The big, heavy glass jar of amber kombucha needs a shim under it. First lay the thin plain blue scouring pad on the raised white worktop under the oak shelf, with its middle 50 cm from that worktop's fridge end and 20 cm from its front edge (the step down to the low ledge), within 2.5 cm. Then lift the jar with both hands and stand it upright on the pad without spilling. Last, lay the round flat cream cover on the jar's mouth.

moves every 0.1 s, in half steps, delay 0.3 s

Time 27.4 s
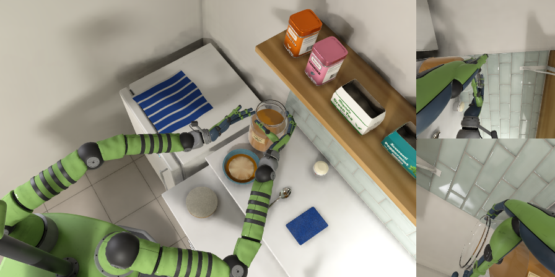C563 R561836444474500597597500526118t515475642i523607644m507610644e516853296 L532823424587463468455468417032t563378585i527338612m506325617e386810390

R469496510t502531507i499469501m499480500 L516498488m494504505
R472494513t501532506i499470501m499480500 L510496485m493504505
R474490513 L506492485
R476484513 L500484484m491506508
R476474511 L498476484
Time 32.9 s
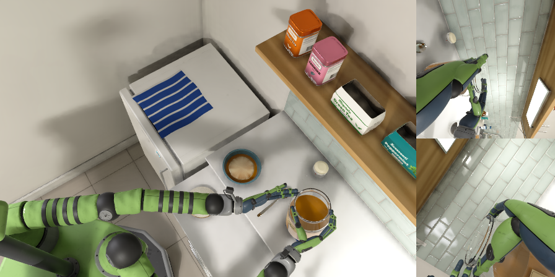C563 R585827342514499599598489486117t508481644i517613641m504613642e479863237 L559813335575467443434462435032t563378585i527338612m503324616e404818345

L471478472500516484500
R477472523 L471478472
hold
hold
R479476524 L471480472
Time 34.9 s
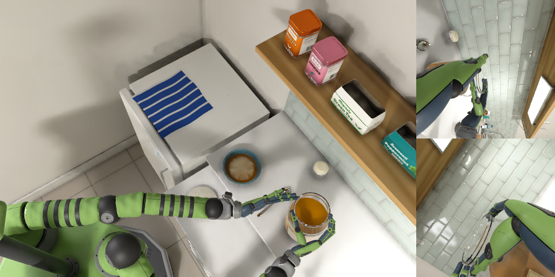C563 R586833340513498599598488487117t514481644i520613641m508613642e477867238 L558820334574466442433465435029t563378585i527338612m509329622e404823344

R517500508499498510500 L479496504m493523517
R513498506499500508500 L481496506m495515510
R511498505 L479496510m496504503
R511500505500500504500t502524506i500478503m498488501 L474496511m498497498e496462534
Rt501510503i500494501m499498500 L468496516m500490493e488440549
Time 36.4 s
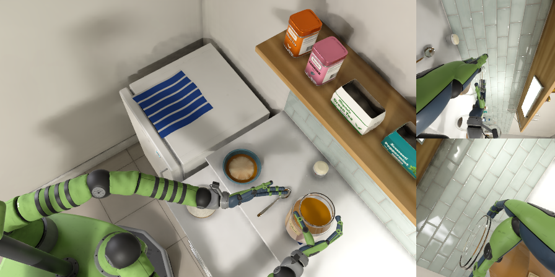C563 R592834341512500599599500488118t515462635i522625634m507623635e482862240 L546820341569463438427467439031t563378585i527338612m504326619e399805362

hold
Rt499500500
hold
R498498502
hold
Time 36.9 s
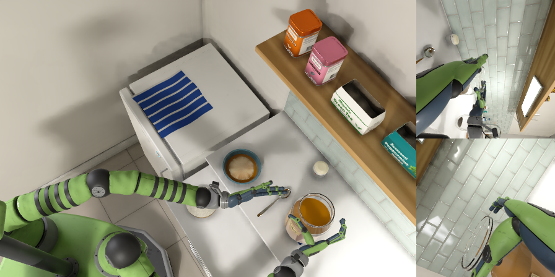C563 R592834341512500599599500488118t516449623i523634627m506634626e482862240 L546820342569463438427467440031t563378585i527338612m504326619e399805363

hold
R496480502500504500500e503482492 L483496508502500500500
R494460501500510500500e502466484 L466494516504502502500
R488436503500514500500e505468489 L448492530505502505500
R483424506498518502500t500502503i500496503m500497503e506496503 L435490538507504505500
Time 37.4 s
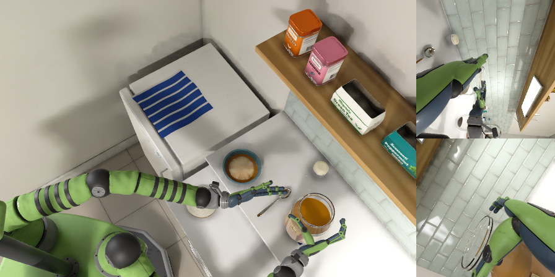C563 R592834341512500599599500488118t515449623i523634627m506634626e482862240 L546820341569463438427467440031t563378585i527338612m504326619e399805363

R473422511496522503500t500507508i500491508m500492508 L426494545509506507500
R458428517491524509500t500511511i500488510m500488510 L419498553511506509500
R436440527484524514500t500512509i500487509m500488509 L414502560513508512500
R413452536479522520500t500512507i500486508m500487508e515482506 L409506566515510512500e438440565
R394466546473520525500t500510505i500487507m500488507e522454499 L407512571516510514500
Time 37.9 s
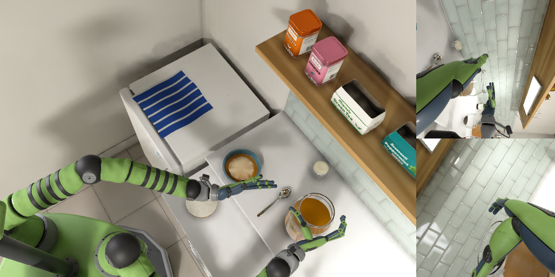C563 R589821343524503597597501476118t515456631i523627634m506627633e483861240 L533820349569469434427467439031t563378585i527338612m504326619e390792374

R381478554468520528500i500489505m500488505e531426496 L407516573518512514500
R374488557466518530500i500489503m500488503e540404501 L407518573520512515500
R374498559466518530500t500502501i500490501m500489501e547390510 L405520571520512515500
R376514560468518530500t500503501i500495500m500494500e552394520 L404524563518510516500
R378528560468516528500t500507503i500496500m500496500e556396537 L401528555518510516500
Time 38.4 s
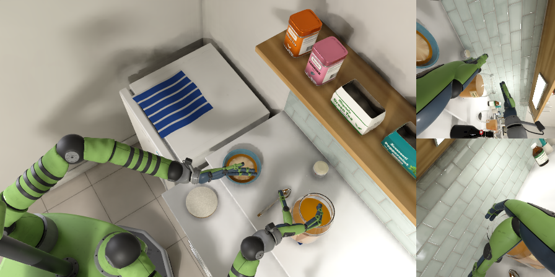C563 R572816350535522591592511462118t515470640i523609643m506610643e486855240 L517823361567481428427467440031t563378585i527338612m504326619e379782385

R382546558468516528500t500509502m500498500e559410547 L400532544518510514500
R384560559468514528500e563418566 L399534536516510514500
R388568559470514529500t500503501i500497500m500498500 L400536530516510514500
R388572559471514527500t499505502i500493500m500496500e562408590 L400538528516510514500
R388572557471514527500t499501500i501500500m500499500e552374589 L400540526516510514500
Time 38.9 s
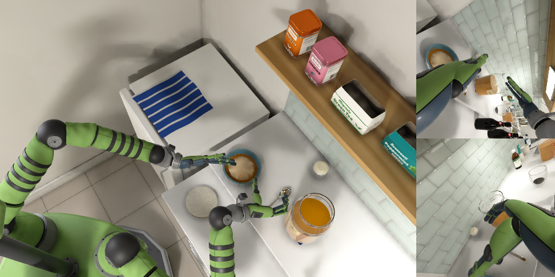C563 R546823363538550578582520447106t516480643i523600644m506601643e499832248 L495830374563499422426467441031t563378585i527338612m504326619e363771395

R389574553471514527500m500501501e537340595 L400542524517510512500
R392578543469514526500t500499499m500502500e523326597 L403546521517508512500
R393582533468514528500e505322607 L405550517515508512500
R396588524468516528500e494330614 L410556511515508512500
R397592516470516529500e481344627 L414562508515508512500
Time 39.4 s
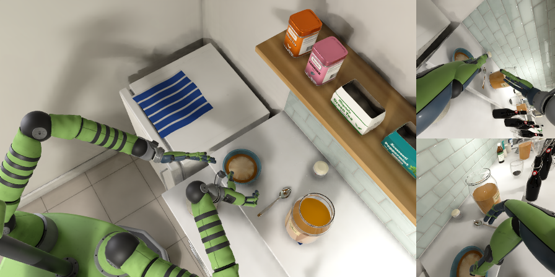C563 R523840374534571562573522435103t515482643i524599644m506600644e509807266 L475840380558514419426466441031t563378585i527338612m504326619e352765398

R406596509473516527500e487388625 L423570503513508512500
R417600504477514523500 L432578500511508509500
R434604500482510518500 L444590495509506507500
R448610496486506512500e537550581 L459600489505504505500
R463616491e541574563 L471610486503502504500
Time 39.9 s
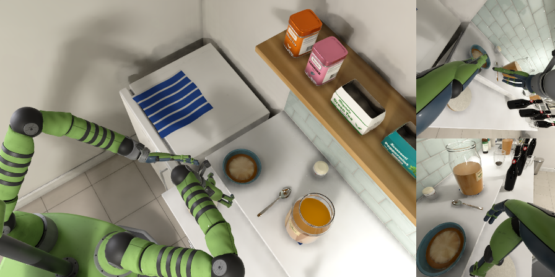C563 R503860377525587543561520423103t515482643i524600644m506600644e508779291 L459854381552526419426466442031t563378585i527338612m504326619e346764401

R473618491e540586551 L480616483
R479616489e535592544 L484616482
R481612490e532592536 L486612482
R483600490e527586527 L488600484
R485582490e519572522 L490584487
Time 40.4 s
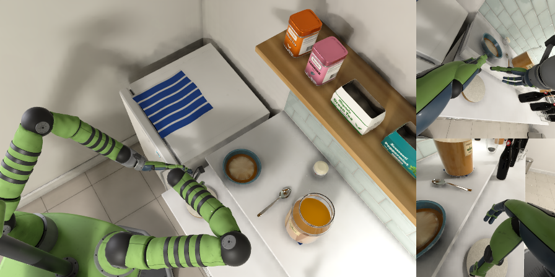C563 R496882376522590537558519421103t515482643i524600644m506600644e514789303 L453874379550529418426465442031t563378585i527338612m504326619e349772406

R489552493 L493554491
hold
L496508498
hold
R498498500
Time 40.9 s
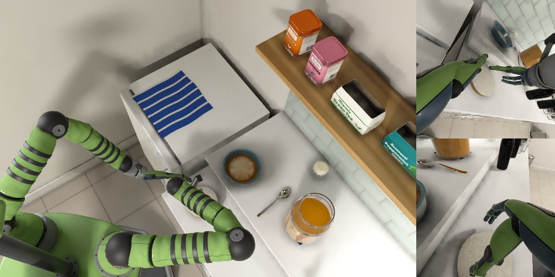C563 R493900374522590537558519421103t515482643i524600644m506600644e519805310 L451892377550529418426465442031t563378585i527338612m504326619e356787410

hold
hold
hold
R498500498
R500500498
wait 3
R493512495500500502500 L497514492
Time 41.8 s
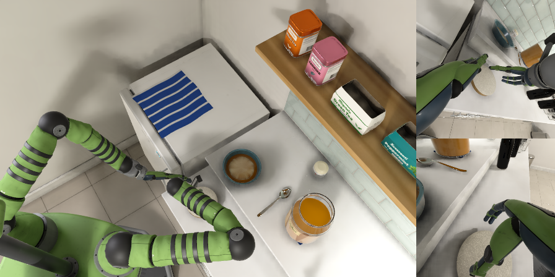C563 R493900374522590537558519421103t515482643i524600644m506600644e519806310 L451892377550530418426465442031t563378585i527338612m504326619e357787410

R489526491 L496530483500500498500
R487540490e508538503 L498544480
R489542493e507544505 L500544480
R488538499 L502538482
R490528503 L504530482
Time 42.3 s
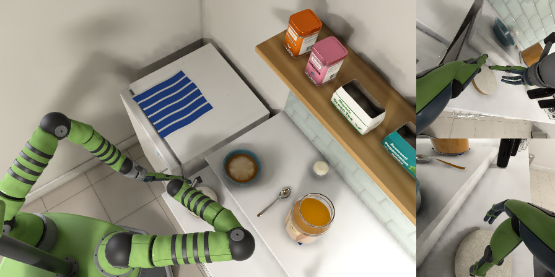C563 R492903373521591537558519421103t515482643i524600644m506600644e519807310 L451895375550529418426465442031t563378585i527338612m504326619e357789410

R487516508 L506518483
R489508511 L510508481
R486502512e501502522 L510500481
R488498513e499488526 L510498483
R491496509e497478526 Lm500499498
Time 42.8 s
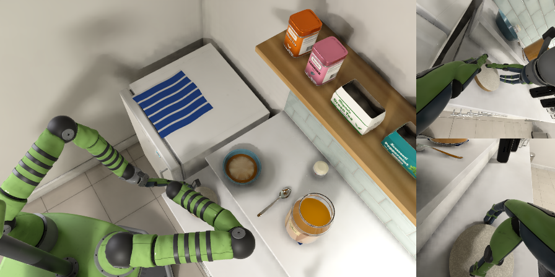C563 R491910374521591537558519421103t515482643i524600644m506600644e520814312 L452902372550529418426466442031t563378585i527338612m504326619e361796411

R493492507i499500500e495474522 L503494490
R497480506i499499500e495468511 L502482496
R499468508m500497501 L504468500m501504505
R501460510502500500500i500498500 L506458503m501504505
R501458510m500496501 L503458504m501505506
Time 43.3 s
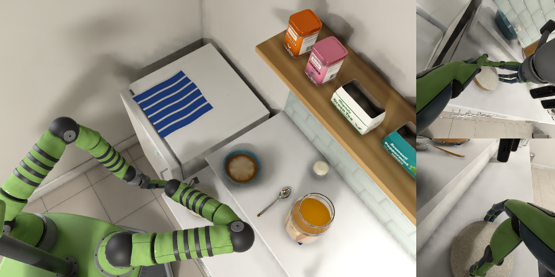C563 R489909376521591537558519421105t515482643i523601644m506602643e519812317 L454902370551530419427466441033t563378585i527338612m503322614e363796410

R501468508i500497500m500495500 L504468500m502506507
Lm502507508
Rm499494500 L500490496m503507508
Rm499494500 Lm503507508
Ri499497500 L499496494500504498500
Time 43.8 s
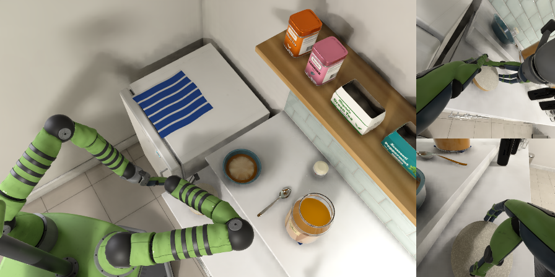C563 R490903377521590537558519420105t515482643i523601644m506602644e518805317 L455895372551530419427466441032t563378585i527338612m503324616e360790409

Rm500493499 Lm503507508
Lm504507507
Lm504507507
hold
Ri500497501m500493500 Lm504507507
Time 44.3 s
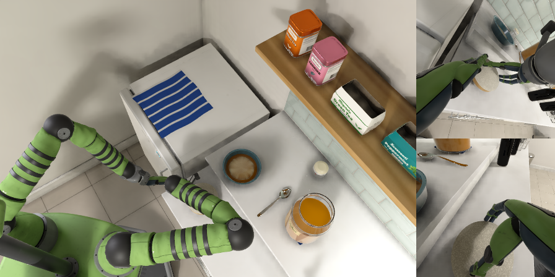C563 R490902377521590537558519420104t515482643i523600643m506601643e518804317 L455895373552531420427466440031t563378585i527338612m503326618e360789409

R496486503 L501486492m503507508e502494496
R497464506 L505464495e495478493
R501436510e490450485 L506436499m503507508e485458490
R505410513e483430478 L508410503m503506507e471444490
R510390513i500497500e476412467 L512392503498508496500e463438488
